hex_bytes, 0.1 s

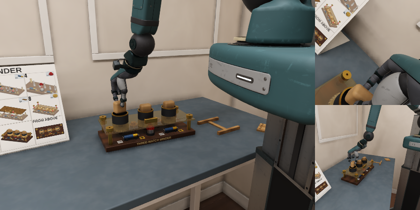R -136 240 782, -4 100 -4, -62 0 78, 13, tips 15 27 124, 15 64 125, 6 45 63. Base. Camera 385, 0 31 95, 100 -1 0

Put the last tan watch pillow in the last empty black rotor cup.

7FC8018467F38027FDFFF800800800800800800800800800800800800
